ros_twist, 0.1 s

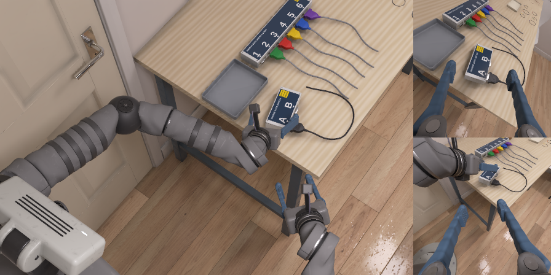R 576 -185 202, 54 62 -57, 81 -57 13, 63. L 737 7 123, 77 27 -57, 43 -88 17, 109. Camera 56 -461 1588, 31 35 -89, 66 -74 -6

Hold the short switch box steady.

right_twist: {linear: {x: 0.014, y: 0.018, z: -0.023}, angular: {x: 0.33, y: 0.09, z: -0.23}}
right_gripper: {position: 0.063}
left_twist: {linear: {x: 0.045, y: 0.011, z: -0.044}, angular: {x: 0.38, y: 0.00, z: -0.15}}
left_gripper: {position: 0.106}
